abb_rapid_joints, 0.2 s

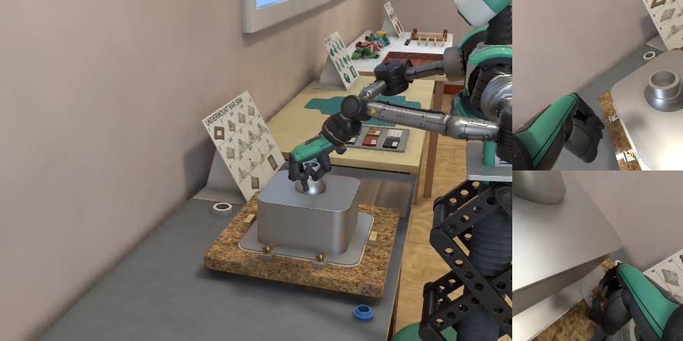R joints 79 13 -100 83 43 -52 60, 512 101 838, 0 0 -100, 88 48 0, 2, tips 18 34 106, 18 59 108, 6 44 68, -10 41 61, -22 40 55. L joints 105 103 -102 124 69 -57 32, 421 415 1003, 1 0 -100, -100 -9 -1, 0, tips 22 -44 81, 17 -48 125, 6 -43 75, -10 -40 66, -22 -38 60. Torso joints 289. Base. Camera 144 1618 1513, 29 -89 -36, -95 -31 0
T_ROB_R: MoveAbsJ [78.9,12.7,-100.4,83.2,43.0,-51.6,60.4], vmax, fine, tool0;
T_ROB_R: g_MoveTo 2.5;
T_ROB_R: Set_thumb [17.6,33.9,105.9];
T_ROB_R: Set_index [18.3,58.7,107.5];
T_ROB_R: Set_middle [6.3,44.2,68.0];
T_ROB_R: Set_ring [-9.8,41.0,61.1];
T_ROB_R: Set_little [-21.6,40.3,55.0];
T_ROB_L: MoveAbsJ [105.2,102.9,-101.7,123.9,68.8,-57.2,31.9], vmax, fine, tool0;
T_ROB_L: g_MoveTo 0.0;
T_ROB_L: Set_thumb [21.5,-43.7,80.5];
T_ROB_L: Set_index [17.3,-47.8,124.5];
T_ROB_L: Set_middle [5.8,-43.3,74.5];
T_ROB_L: Set_ring [-10.0,-40.5,66.3];
T_ROB_L: Set_little [-22.2,-38.4,59.7];
Set_torso [289.4];
Set_base [0.0,0.0,0.0];

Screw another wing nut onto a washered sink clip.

T_ROB_R: MoveAbsJ [78.5,12.5,-100.5,82.7,42.7,-51.3,60.4], vmax, fine, tool0;
T_ROB_R: g_MoveTo 0.0;
T_ROB_R: Set_thumb [17.9,35.5,105.4];
T_ROB_R: Set_index [18.2,57.7,106.5];
T_ROB_R: Set_middle [6.2,43.7,68.4];
T_ROB_R: Set_ring [-10.1,40.7,61.8];
T_ROB_R: Set_little [-21.4,40.3,54.9];
T_ROB_L: Set_thumb [21.5,-43.7,80.6];
T_ROB_L: Set_index [17.3,-48.0,124.6];
T_ROB_L: Set_middle [5.8,-43.3,74.4];
T_ROB_L: Set_ring [-10.4,-40.2,66.3];
T_ROB_L: Set_little [-22.7,-38.3,60.5];
